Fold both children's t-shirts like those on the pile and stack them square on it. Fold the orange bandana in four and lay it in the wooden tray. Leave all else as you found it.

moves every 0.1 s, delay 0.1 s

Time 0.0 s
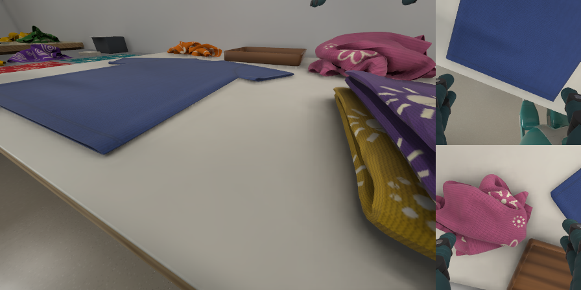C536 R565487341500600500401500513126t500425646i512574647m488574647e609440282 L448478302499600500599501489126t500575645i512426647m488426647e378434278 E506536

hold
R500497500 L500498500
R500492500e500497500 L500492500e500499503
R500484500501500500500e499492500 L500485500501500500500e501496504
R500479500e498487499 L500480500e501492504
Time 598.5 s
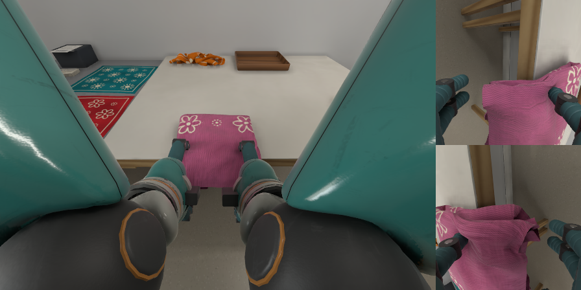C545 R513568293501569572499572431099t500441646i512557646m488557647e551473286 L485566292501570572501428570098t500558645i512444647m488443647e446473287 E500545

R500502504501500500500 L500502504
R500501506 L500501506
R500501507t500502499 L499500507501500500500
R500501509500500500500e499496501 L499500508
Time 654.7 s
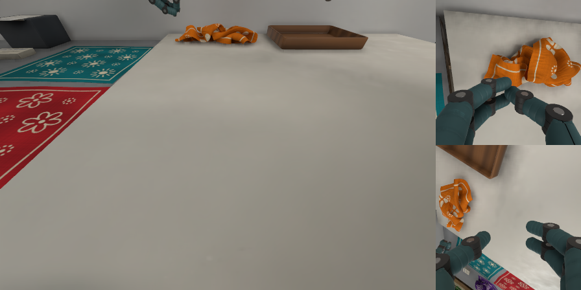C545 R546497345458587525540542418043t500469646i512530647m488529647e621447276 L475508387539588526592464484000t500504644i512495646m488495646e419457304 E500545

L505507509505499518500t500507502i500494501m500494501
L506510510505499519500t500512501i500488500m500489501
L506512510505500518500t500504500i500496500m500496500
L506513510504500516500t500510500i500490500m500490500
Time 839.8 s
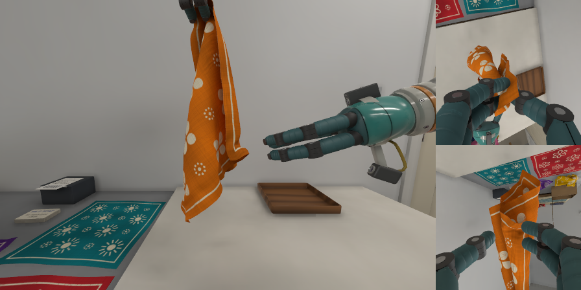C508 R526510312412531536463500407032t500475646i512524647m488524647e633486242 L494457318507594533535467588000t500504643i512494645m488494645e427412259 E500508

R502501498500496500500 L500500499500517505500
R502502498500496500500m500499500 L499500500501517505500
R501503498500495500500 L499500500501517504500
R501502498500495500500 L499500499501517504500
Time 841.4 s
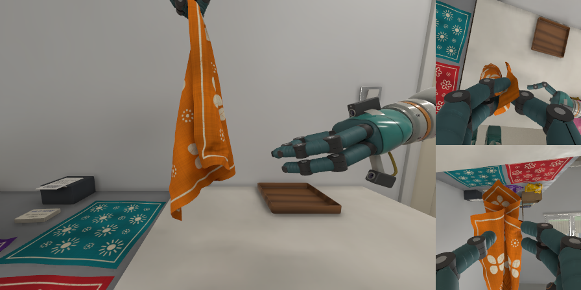C508 R528514308405531509490500401030t500476645i512523647m488523647e630497244 L493457317515595528598481511000t500504643i512495645m488494645e421418264 E500508

R500501499500496500500 L499501499501516504500
R500501499500495500500 L500500499501517504500
R500501501500496500500 L500500500502517504500e500501501
R500501501500498500500 L499500500502517504500
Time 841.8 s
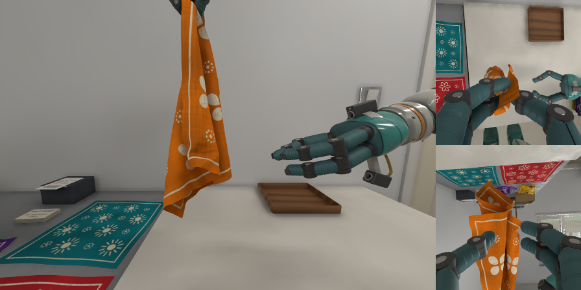C508 R528514308405531502498500400029t500476645i512523647m488523647e628499247 L493457316517595526598487482000t500504643i512495645m488494645e419420265 E500508

R500501500500499500500 L499500499502517504500
L499500499503517503500
L499500500503517503500
L499500500503516503500
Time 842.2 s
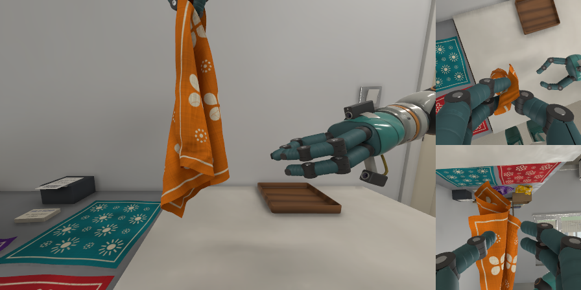C508 R528515308405531501499500400029t500476645i512523647m488523647e628499247 L493456316519595525590493457000t500504643i512495645m488494645e418421267 E500508

L499500499503516503500
L499500499503517504500
R500501500 L499500499503517504500
L500500499503517503500
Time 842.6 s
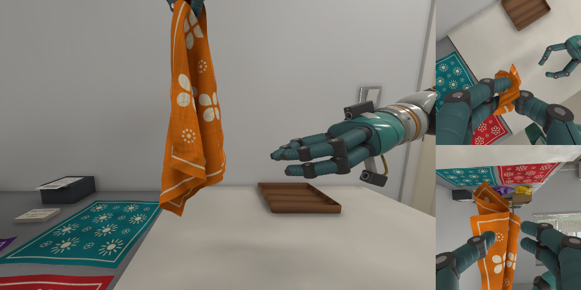C508 R528515308405531501499500400029t500476645i512523647m488523647e628499247 L492456316521595525576500435000t500504643i512495645m488494645e417423268 E500508

L500500500503517503500
L499500500503517503500e498501500
L499500499503517503500
L499500499503517504500
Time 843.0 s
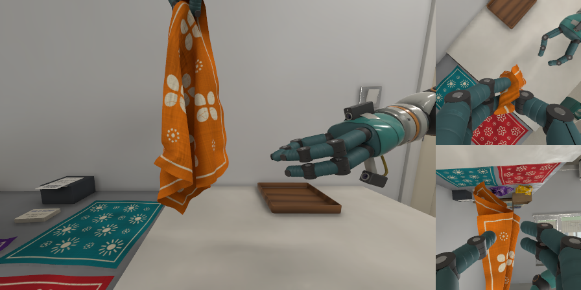C508 R528515308405531501499500400029t500476645i512523647m488523647e628499247 L492456316522595523559506420000t500504643i512495645m488494645e416424268 E500508

L499501500503517504500
L500500500503517503500
L500500499503516503500
L499500499503516503500
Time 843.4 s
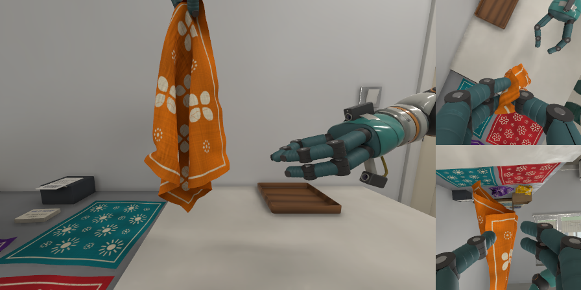C508 R528515308405531501499500400029t500476645i512523647m488523647e627499247 L492457315524595522535513407000t500504643i512495645m488494645e415426269 E500508

L499500499502512503500
hold
L501500500500502500500
hold
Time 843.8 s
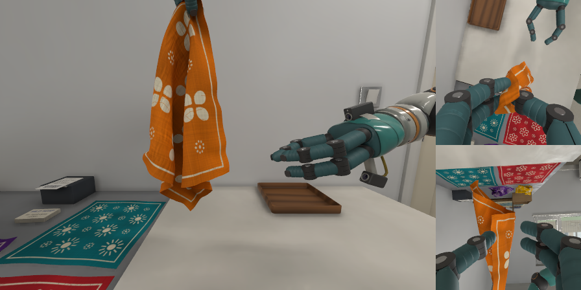C508 R528515308405531501499500400029t500476645i512523647m488523647e628499247 L491456315524595521519516403000t500504643i512495645m488494645e415427270 E500508

L500500500500500500500
hold
hold
hold
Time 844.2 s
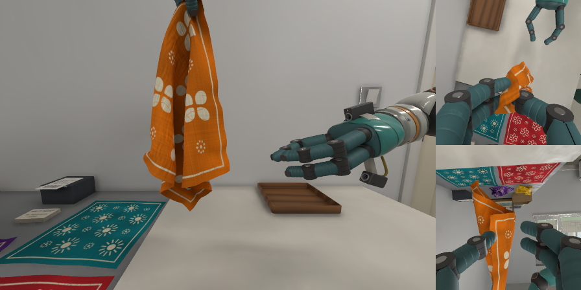C508 R528515308405531501499500400029t500476645i512523647m488523647e628499247 L492456315524595521518516403000t500504643i512495645m488494645e415427270 E500508

hold
hold
hold
hold
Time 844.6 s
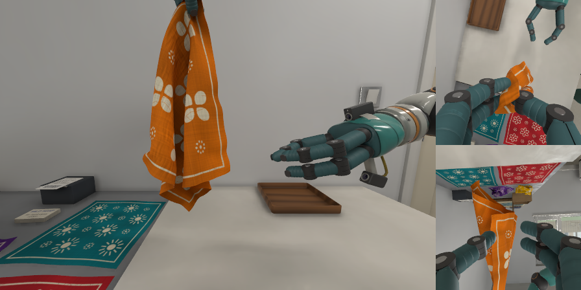C508 R528515308405531501499500400029t500476645i512523647m488523647e628499247 L492456315524595521518516403000t500504643i512495645m488494645e415427270 E500508

hold
hold
hold
hold
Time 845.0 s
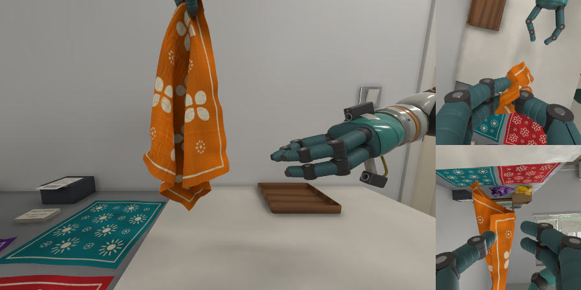C508 R528515308405531501499500400029t500476645i512523647m488523647e628499247 L492456315524595521518516403000t500504643i512495645m488494645e415427270 E500508

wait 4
R497500505500497500500
R494501511500493499500
R492501514501491499500
R491500515501491499500
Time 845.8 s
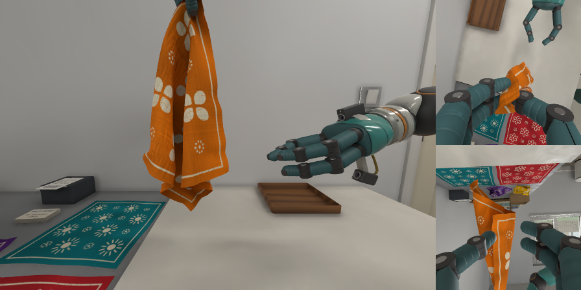C508 R527515310405531496504500400029t500476645i512523647m488523647e625500251 L492456315524595521518516403000t500504643i512495645m488494645e415427270 E500508

R489501514500490499500
R488501514500489499500
R486502513500488499500
R485502511500487499500
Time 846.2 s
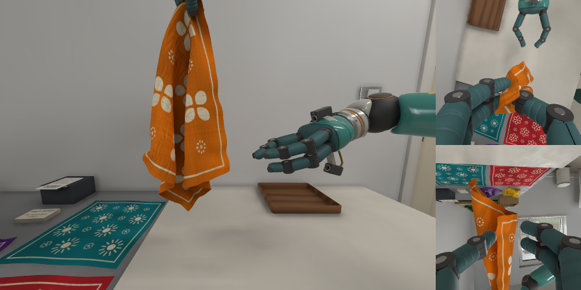C508 R522516316407532481520500402029t500476645i512523647m488523647e614502263 L492456315524595521518516403000t500504643i512495645m488494645e415427270 E500508

R484502507501487499500
R483502504501488499500t500501500i500499500m500499500
R483503500500493499500
R484503497
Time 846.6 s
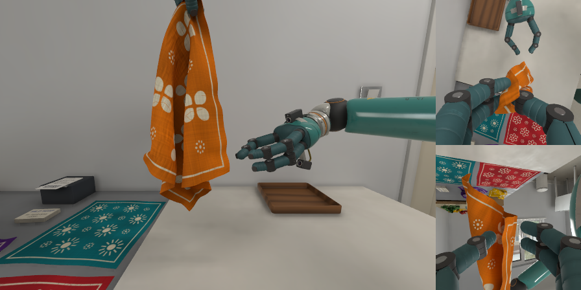C508 R514517319414534462540500408029t500477645i512523647m488522647e599501275 L492456315524595521518516403000t500504643i512495645m488494645e415427270 E500508

R485503495
R486503495t500501500i500499500m500499500
R488503495
R490502496
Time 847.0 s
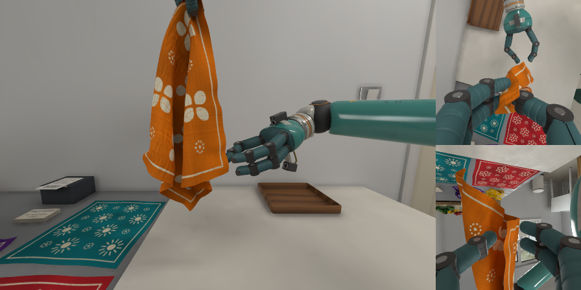C508 R509518317414534462540500408027t500477645i512522647m488522647e597502276 L492456315524595521518516403000t500504643i512495645m488494645e415427270 E500508

R492501496
R494501496
R496501498
hold
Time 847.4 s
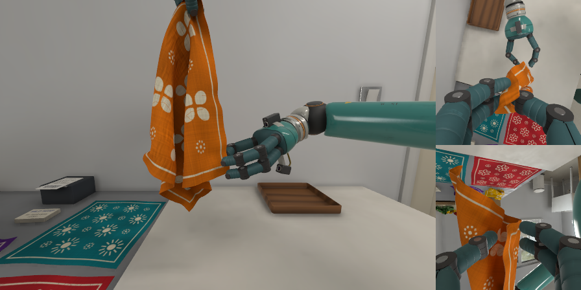C508 R505519315414534462540500408026t500478645i512521647m488521647e596503275 L492456315524595521518516403000t500504643i512495645m488494645e415427270 E500508

R500500500
hold
Rm500499500
Rt500504499i500496499m500496499
Rt500502500i500498500m500498500
Rt500505499i500496499m500496499
Rt500502500i500498500m500498500
Rt500502500
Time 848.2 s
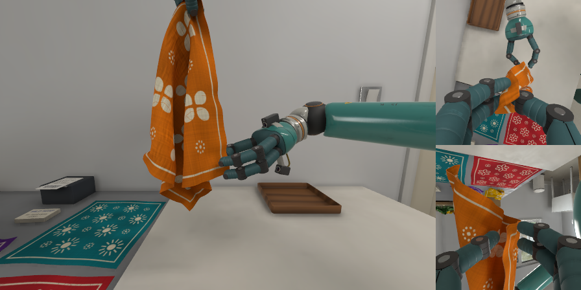C508 R504519315414534462540500408018t500482645i512518646m488517646e596503275 L492456315524595521518516403000t500504643i512495645m488494645e415427270 E500508

Rt500507497i500494498m500494498
Rt500502500i500499500m500499500
Rt500505499i500496499m500496499
R500500499t500497502i500502501m500502501
Rt500503499i500497499m500497499
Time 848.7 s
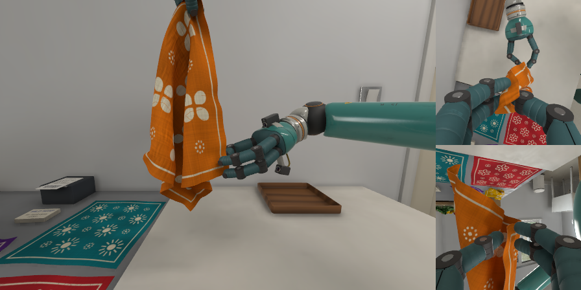C508 R504519315414534462540500408011t500486644i512515645m488514646e596503275 L492456315524595521518516403000t500504643i512495645m488494645e415427270 E500508

Rt500498501i500500501m500501501
Rt500502500i500499500m500499500
Rt500500501i500500501m500499501
Rt500502500i500499500m500498500
Rt500507497i500494498m500494498
Rt500502501i500496501m500497501
Rt500501500i500499500m500499500
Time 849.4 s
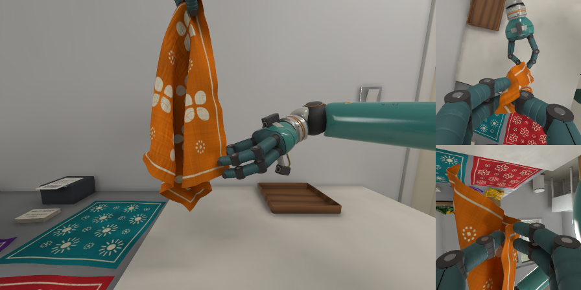C508 R504519315414534462540500408004t500490643i512511645m488511645e597503275 L492456315524595521518516403000t500504643i512495645m488494645e415427270 E500508

Rt500504499i500497499m500497499
Rt500501500i500499500m500499500
Rt500504499i500496499m500496499
Rt500501502i500498501m500498501
Ri500497501m500497501
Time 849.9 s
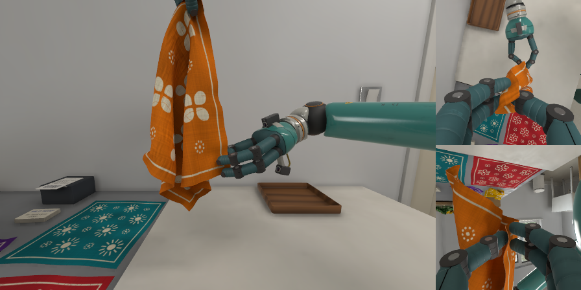C508 R504519315414534462540500408000t500493644i512508645m488507645e596503275 L492456315524595521518516403000t500504643i512495645m488494645e415427270 E500508

Rt500502501m500497501
Rt500504500i500496500m500496500
Rt500505500i500495500m500495500
Rt500505500i500495500m500494500
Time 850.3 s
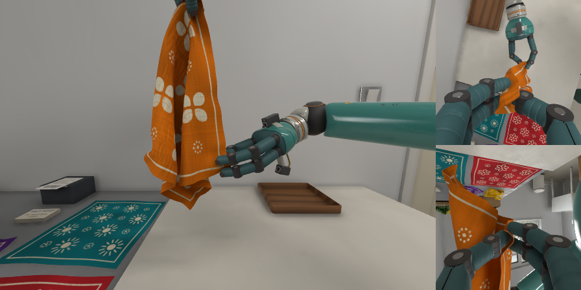C508 R504519315414534462540500408000t500494646i512506647m488506647e596503275 L492456315524595521518516403000t500504643i512495645m488494645e415427270 E500508

Rt500501499i500494499
Rt500508497i500494498m500493497
Rt500515493i500489495m500488494
Rt500521490i500486493m500485492
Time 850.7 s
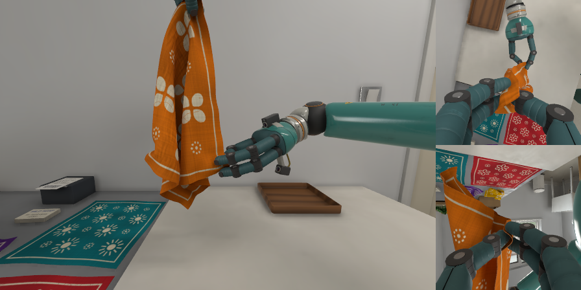C508 R504519315414534462540500408000t500493647i512504648m488504648e596503275 L492456315524595521518516403000t500504643i512495645m488494645e415427270 E500508

hold
hold
hold
hold
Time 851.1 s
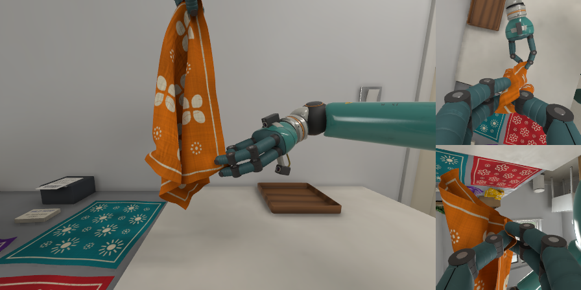C508 R504519315414534462540500408000t500496646i512504647m488504648e596503275 L492456315524595521518516403000t500504643i512495645m488494645e415427270 E500508

hold
hold
hold
hold
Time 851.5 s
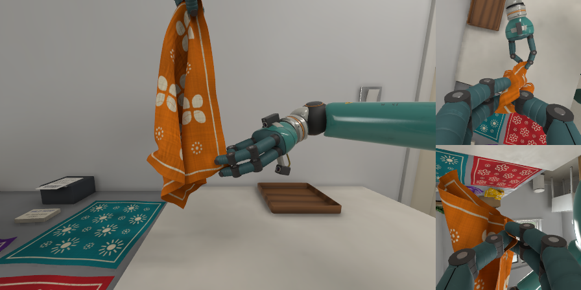C508 R504519315414534462540500408000t500496646i512504647m488504647e596503275 L492456315524595521518516403000t500504643i512495645m488494645e415427270 E500508

hold
hold
hold
hold
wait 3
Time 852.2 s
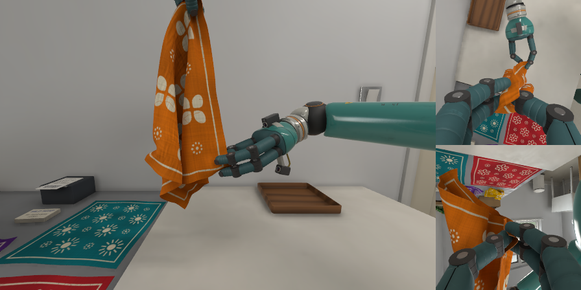C508 R504519315414534462540500408000t500497646i512504647m488504648e597503275 L492456315524595521518516403000t500504643i512495645m488494645e415427270 E500508

hold
hold
hold
hold
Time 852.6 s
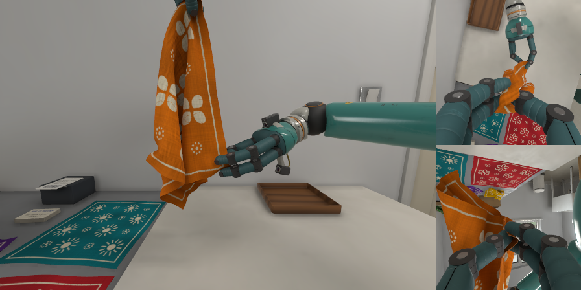C508 R504519315414534462540500408000t500497646i512504647m488504648e597503275 L492456315524595521518516403000t500504643i512495645m488494645e415427270 E500508

hold
hold
R503499500501499498500 L497501499500498500500
R505497501502498497500 L494501497499497499500
R506496503502498497500 L493501496499496499500
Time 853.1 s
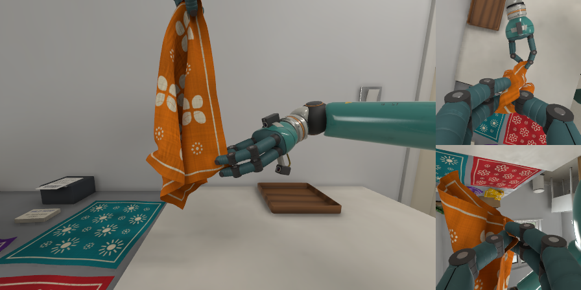C508 R505519315414535462541500409000t500497646i512504647m488504648e597503276 L491457315524595521519516403000t500504643i512495645m488494645e415427270 E500508

R505497503502498497500 L493502496499496499500
R505497502502498496500 L493502496500496499500
R505497503502498496500 L493502496500496499500
R505497503502498496500 L493502495499496499500
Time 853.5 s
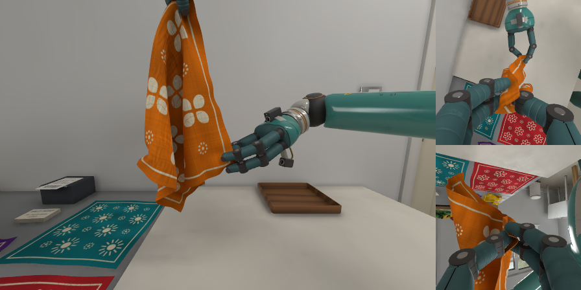C508 R508517316418541460544501410000t500497646i512504647m488504648e596498277 L488457313524595522526515405000t500504643i512495645m488494645e410428268 E500508

R505496503502498496500 L493503495499496499500
R505495503503498496500 L492503495499496499500
R504496503503498496500 L492504495499496499500
R504495504503497495500 L493504494499495499500
